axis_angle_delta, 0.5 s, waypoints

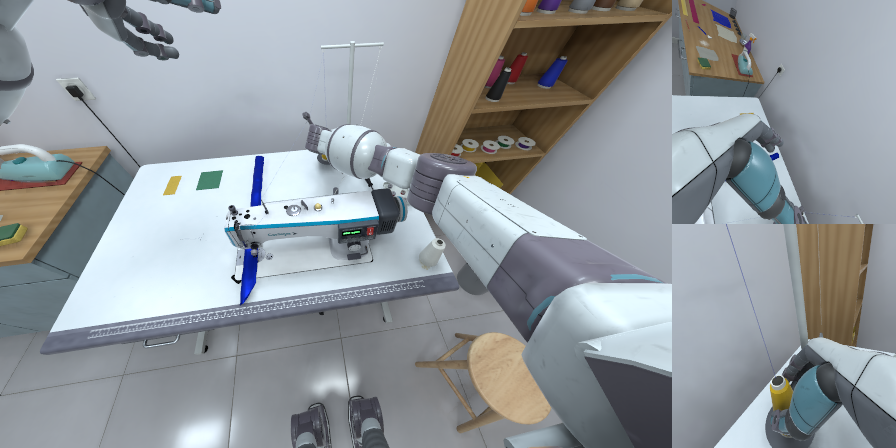R 1036 -131 115, 63 22 -74, 31 -95 -1, 38, tips 22 28 153, 30 86 154, 6 87 154. L 709 157 605, 68 -59 -43, -43 -80 41, 119, tips 21 14 152, 30 -130 154, 6 -130 154. Base. Head -10 54. Camera 163 -13 715, 58 -10 -81, -18 -98 0

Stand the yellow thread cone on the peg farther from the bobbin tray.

right position: 0.1 0.0 -0.2; rotation: -0.85 -0.39 -0.35 0.6; gripper: 7.7; thumb: -0.1 -2.0 0.0; index: 0.0 2.2 0.0; middle: 0.0 2.1 0.0
left position: 0.1 0.0 0.0; thumb: 0.0 0.0 0.0
base: 0.0 0.0 0.0
head: -0.1 0.0
